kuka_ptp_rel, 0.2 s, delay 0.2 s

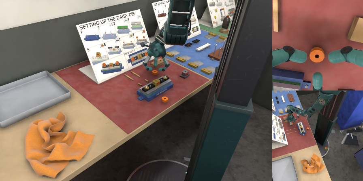R joints 79 20 63 34 -104 61, 208 -349 32, 0 0 -100, -74 -67 0, 42, tips 0 -29 137, 25 15 136, -25 14 136. Torso joints 828. Base. Camera 24 685 656, 22 -78 -59, -96 -29 3

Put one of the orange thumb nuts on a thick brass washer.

PTP_REL {A1 -0.12, A2 0.99, A3 -4.52, A4 -0.31, A5 2.98, A6 -1.89}
GRIP(41.7)
